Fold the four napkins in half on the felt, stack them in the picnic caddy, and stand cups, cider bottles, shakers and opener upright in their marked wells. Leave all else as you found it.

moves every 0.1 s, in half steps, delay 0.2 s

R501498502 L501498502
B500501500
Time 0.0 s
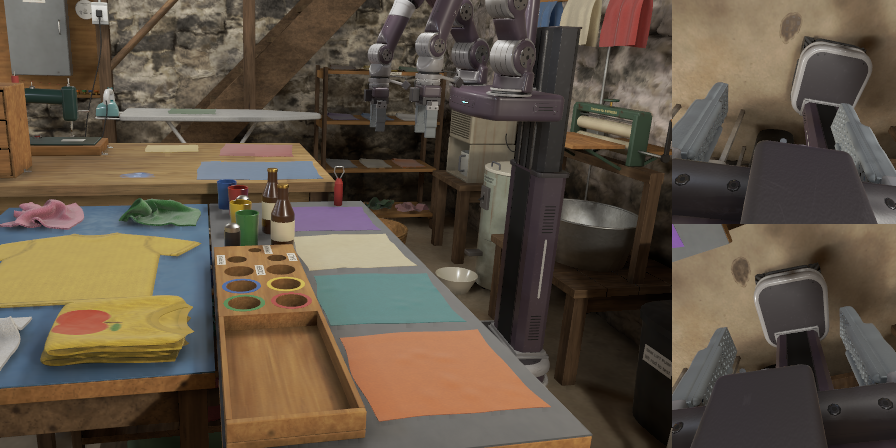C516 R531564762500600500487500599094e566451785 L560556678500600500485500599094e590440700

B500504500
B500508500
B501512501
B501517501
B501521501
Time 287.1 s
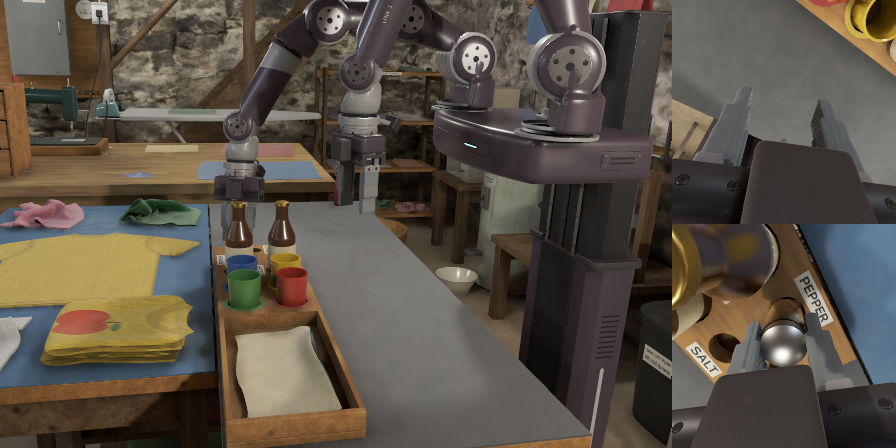C516 R451599561498598483401500512037e495488580 L511568517500600500443500582055e544449512

hold
hold
R503504501
R503510501
R503514501
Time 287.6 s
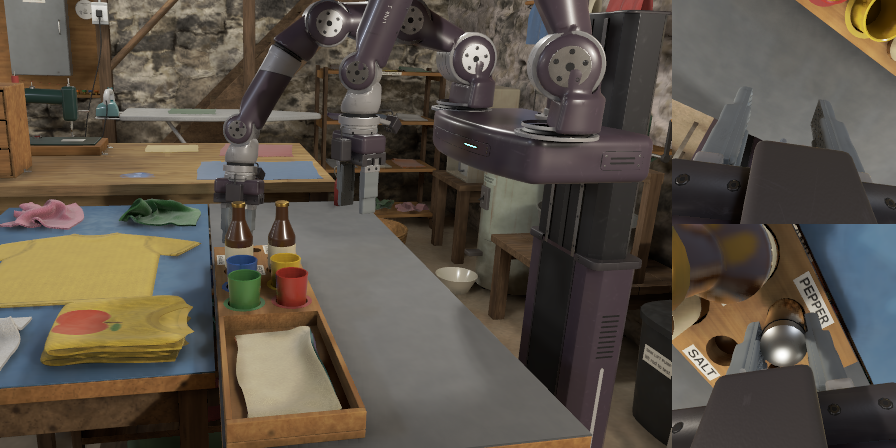C516 R451600561498598483401500512037e494489580 L511568517500600500443500582055e544449512

R502514499
R502512499
R502512499
hold
hold
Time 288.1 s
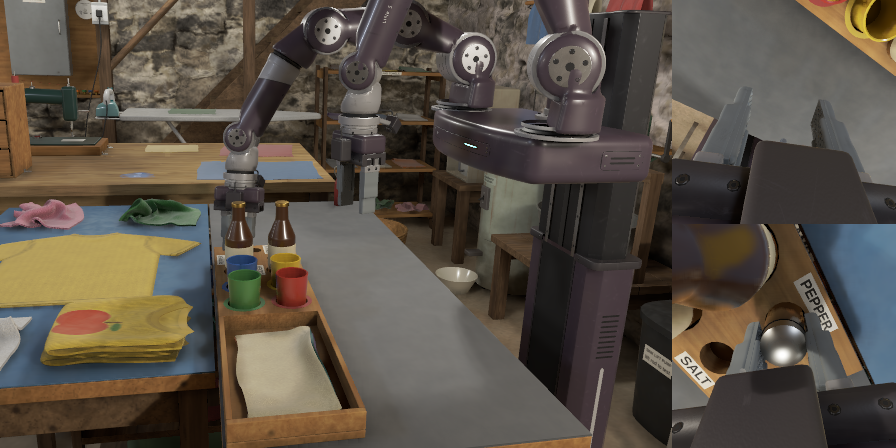C516 R451605561498598483401500512037e494493580 L511568517500600500443500582055e544449512

hold
R503498501500500500515
hold
hold
hold
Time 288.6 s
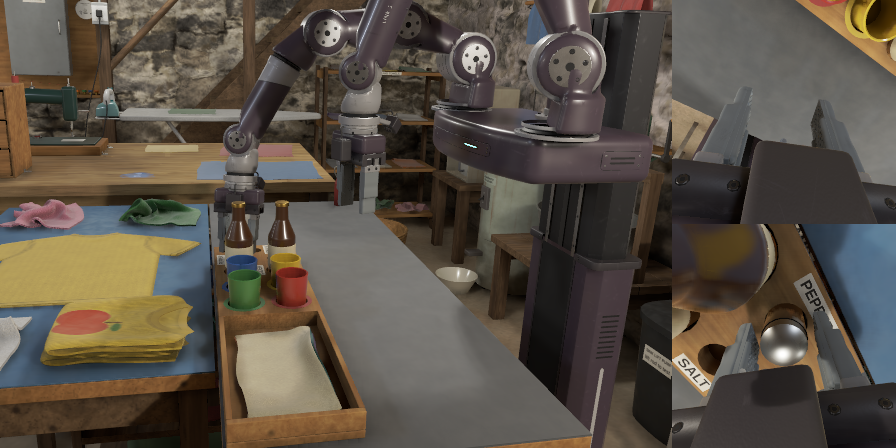C516 R451605561498598483401500512052e494493580 L511568517500600500443500582055e544449512

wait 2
R502480499
R502462499
R503450501
R502446504
R503444510502504499500
R505444518504508498500
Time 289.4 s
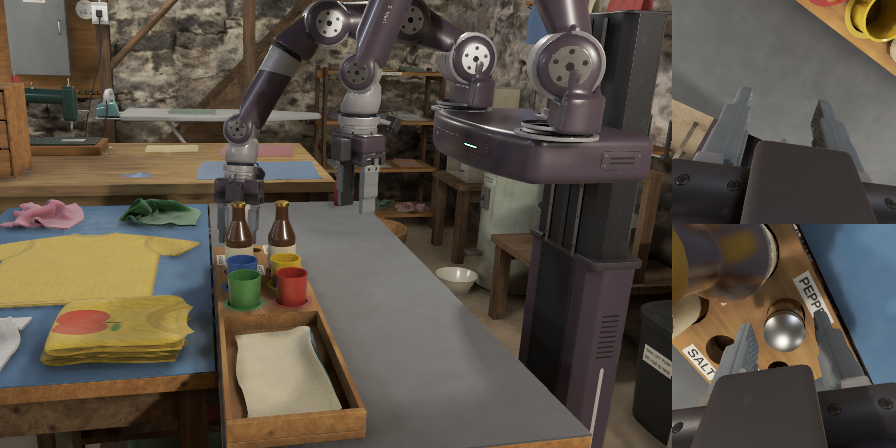C516 R451597561498598483401500512052e495485580 L511568517500600500443500582055e544449512

R509448527506512499500
R511454535506514499500
R512462536504512498500
R511470535504512498500
R508482520
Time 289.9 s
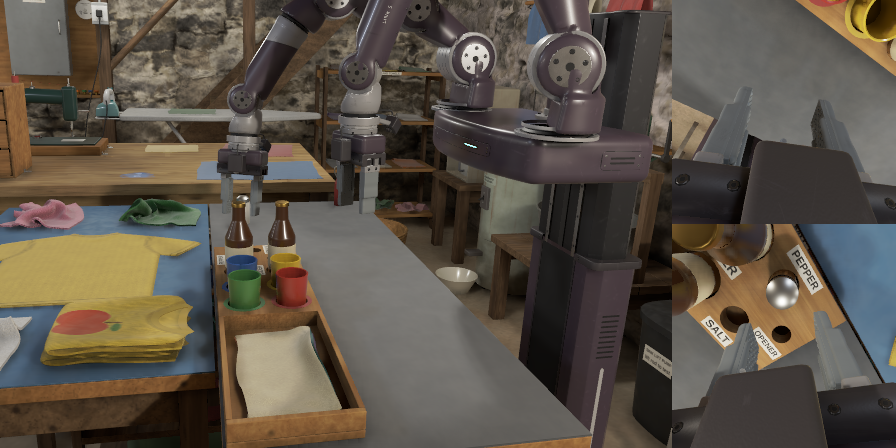C516 R453583568497599487402500522052e499472584 L511568517500600500443500582055e544449512

R504494507
hold
hold
hold
B500496500
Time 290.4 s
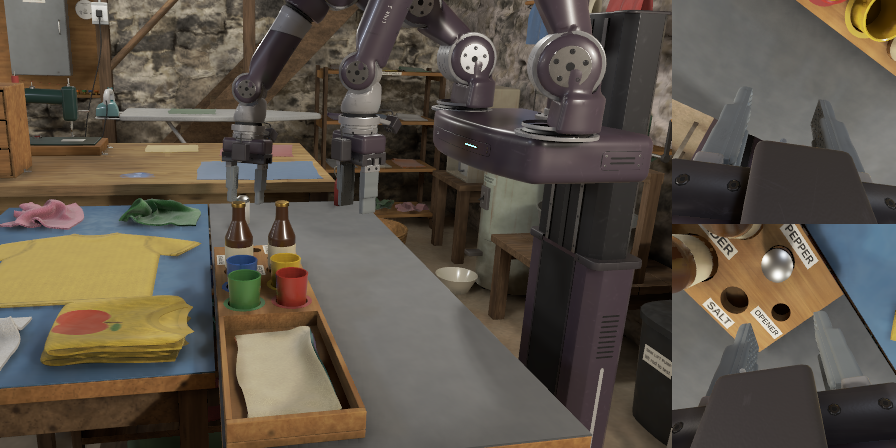C516 R454580572497599488403500526052e500470585 L511568517500600500443500582055e544449512

B500488500
B500479500
B500470500
B500463500
B500456500
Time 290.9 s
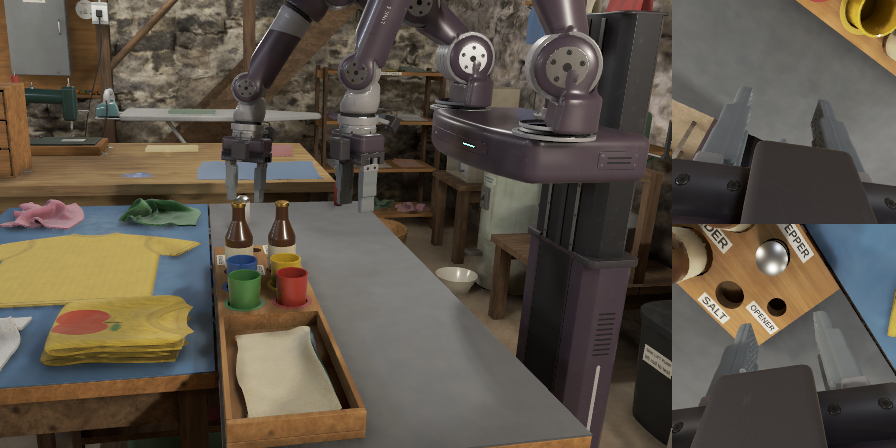C516 R453580577497599489403500526052e498470594 L510568523500600500443500582055e542449520

B500450499
B500444499
B500439500
B500436500
B500433499
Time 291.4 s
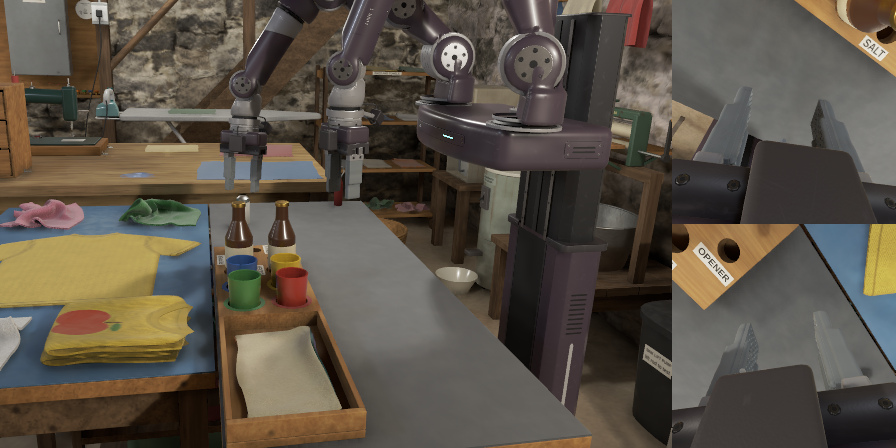C516 R446580604497599488403500526052e491470622 L504568550500600500443500582055e535449548

B500432499
B500431500
B500433500
B500435499
B500437499
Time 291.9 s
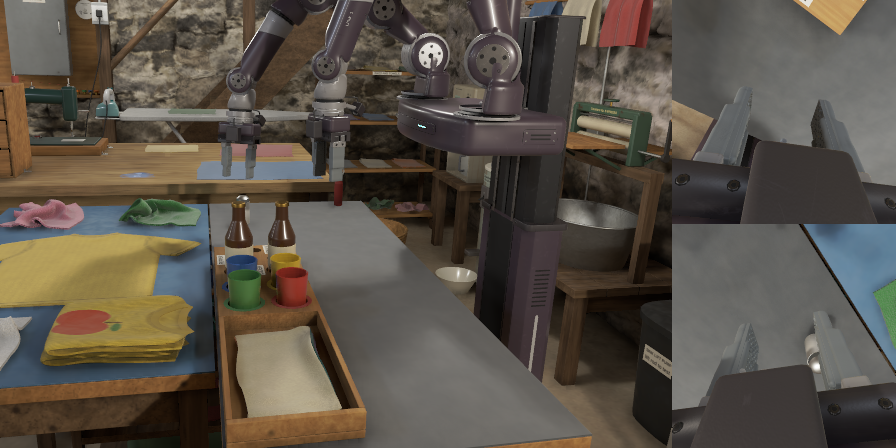C516 R438580642497599488403500526052e483470658 L495568587500600500443500582055e527449585

B500442500
B500446500
B500452499
B500460500
B500467500
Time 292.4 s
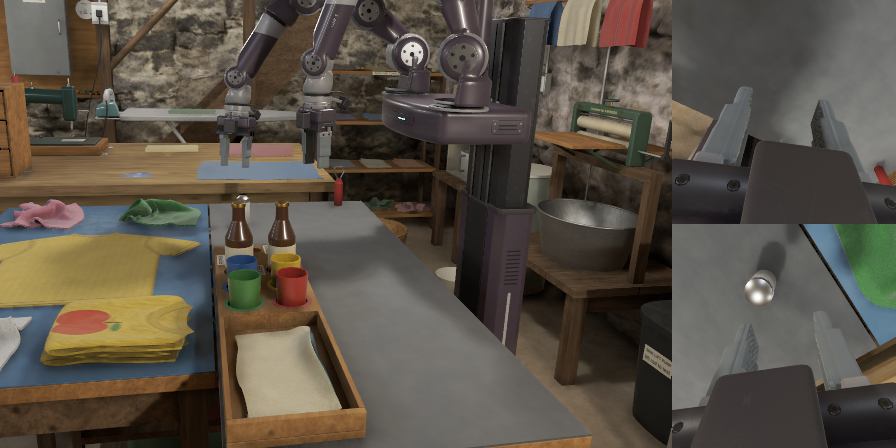C516 R430580674497599488403500526052e476470689 L487568619500600500443501582055e519449615

B500474500
B500483500
B500492500
hold
hold
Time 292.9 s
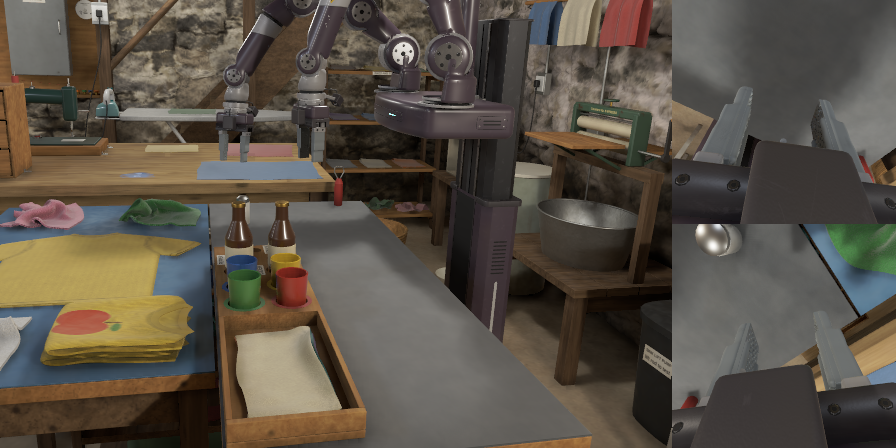C516 R427581688497599488403500526052e473470701 L484568633500600500443501582055e517449627

hold
hold
hold
hold
hold
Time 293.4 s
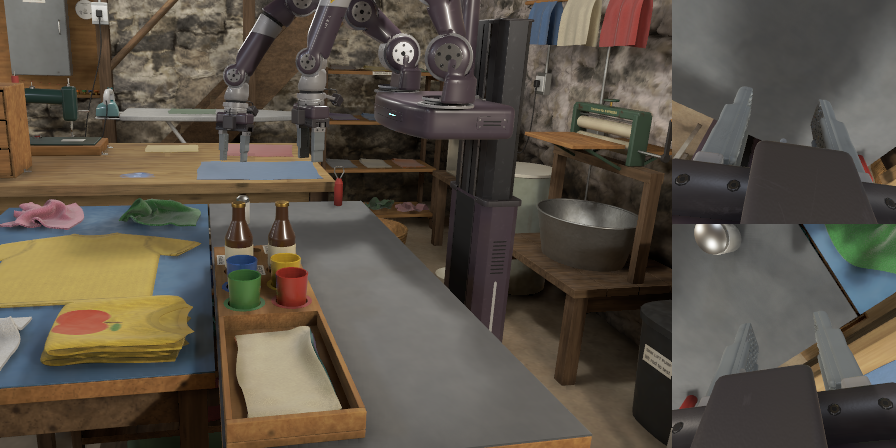C516 R427580688497599488403500526052e473470701 L484568633500600500443500582055e517449627

hold
hold
hold
hold
hold
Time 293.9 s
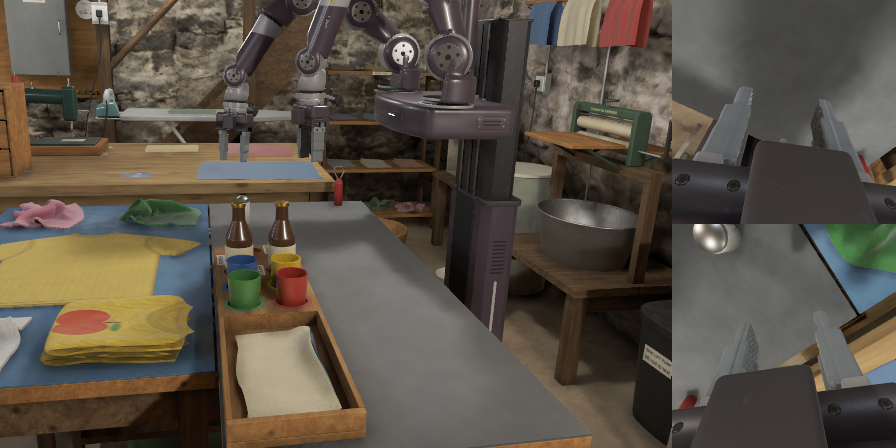C516 R427580688497599488403500526052e473470701 L484568633500600500443500582055e517449627

hold
R523494513502504499500 L496502502498494501500
R543488525502508499497 L488504504499490503500
R552486529502508499500 L486506507499488503500
R555488532504510498500 L482508509497486504497
R561490536504512498500 L477510512497486504500
R567490537504512498500 L472512515497486504500
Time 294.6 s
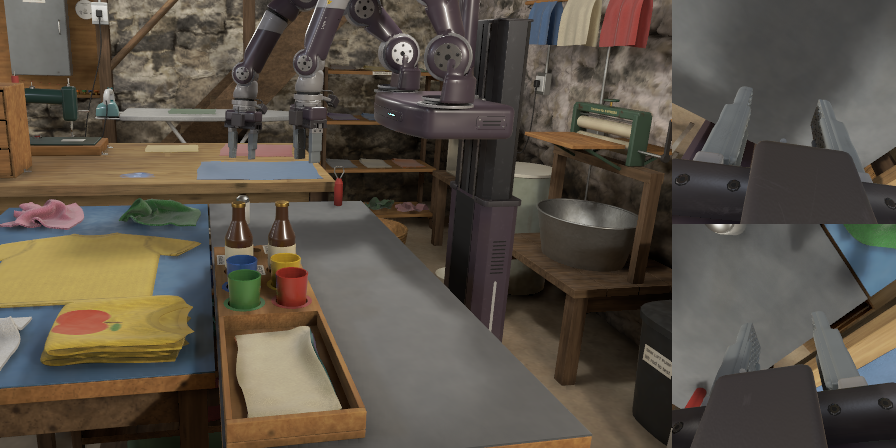C516 R435578693497599490405500531049e477463704 L481569634499600499437501577055e514451629

R574492538505512497500 L468516517497484504500
R579494540505514497497 L462518522498482505500
R585498541505516497500 L452520530497480506500
R589500541505518497500 L446524535496476505500
R593504539504520495500 L438528541494476505500
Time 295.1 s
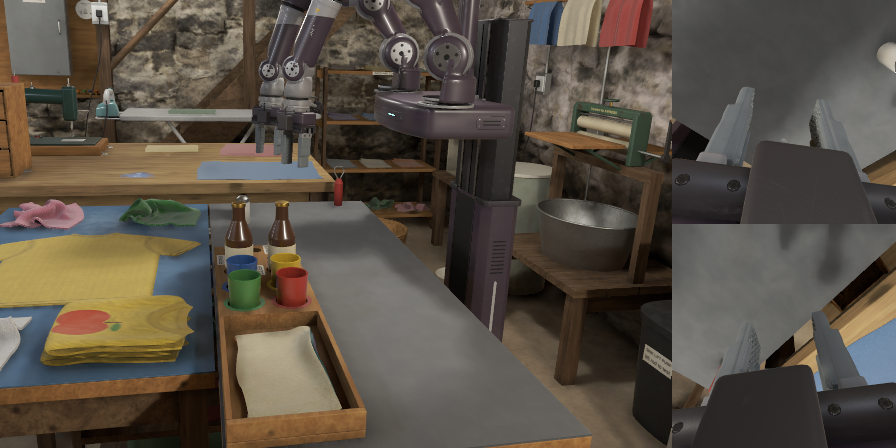C516 R454577704496600494410500543046e485455709 L472574639497600496425501567052e508458634

R593506539503522496500 L432532547494476505500
R589506537503522496500 L435534548496478505500
R589508532505522497500 L437534544497478506500
R585510525505520497500 L443534539497480506500
R576512521503516496500 L451534532497482506500
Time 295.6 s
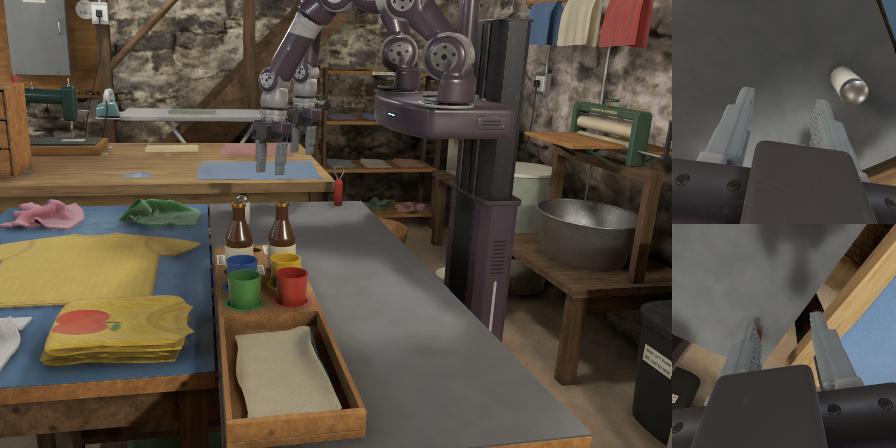C516 R478578715498600497420500560046e496453715 L454583651496599489412502548052e499475643

R570516517501512497500 L457534529496484505500
R562518515501510497500 L461534525497486504500
R558520512503510496500 L465534523497488504500
R552518509504510498500 L470532520497490504500
R531512504502506499500 L483520511499494503500
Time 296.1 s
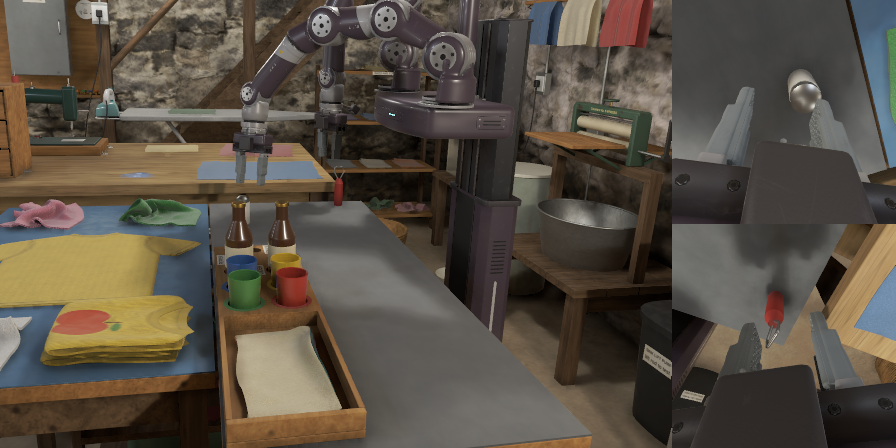C516 R497583721499600499429500570046e508457719 L441592660496599484406501533052e493494649

hold
L499498498
hold
L502498499
R504500498
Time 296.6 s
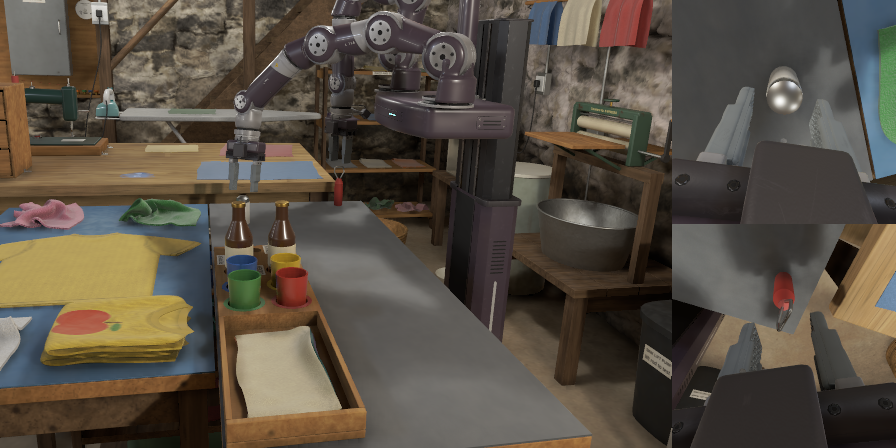C516 R502585722500600500432500573046e510458719 L437596662495598483404500529052e492500650

R502510499 L501504497
R500524500 L500512496
R501534497 L500518496
R501538497 L499520498
R501536497 L501520497
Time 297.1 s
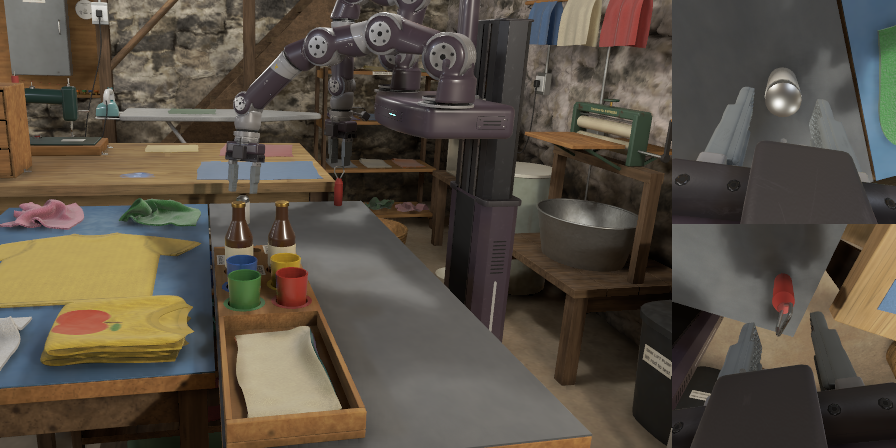C516 R502589722500600500432500573046e510464719 L437598662495598483404500529052e492502650

R503532501 L502518499
R502530499 L504516498
R503534496e468534508 L504516498
R503538496 L502520499
R501536497e465536511 L500520500
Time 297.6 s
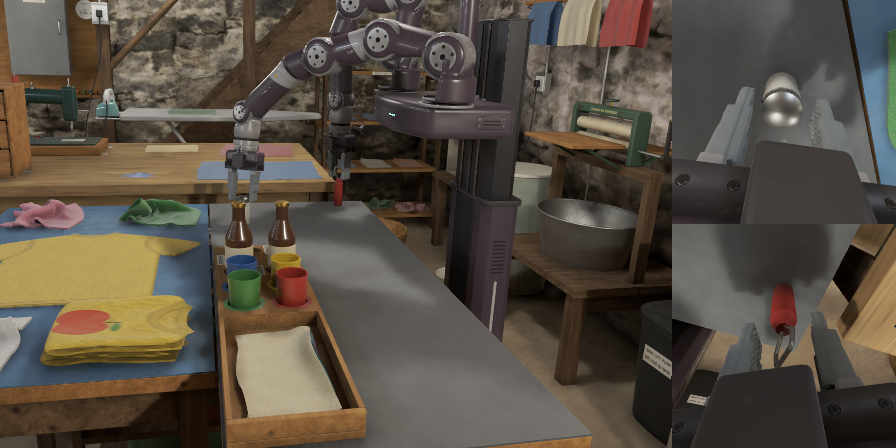C516 R502599722501600501432500573046e506473720 L437604662495598483404500529052e492507650

R502530499 L502516499
R502516499e480518506
hold
R504498498 L504498498
L504500498
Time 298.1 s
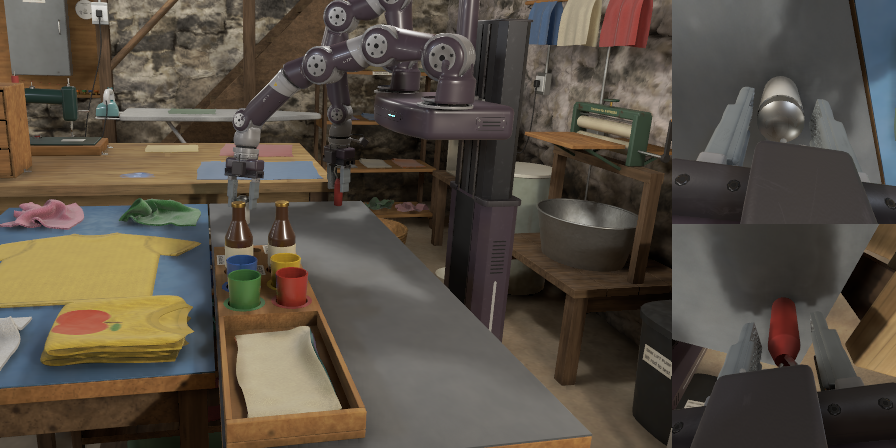C516 R502607721501600500432500573046e500480722 L437608662495598483404500529052e492511650

R502498499500500500496 L502500499500500500496
L502498499
R502498499500500500496 L502496499500500500496
hold
R502498499501500502496 L503498496501500502496
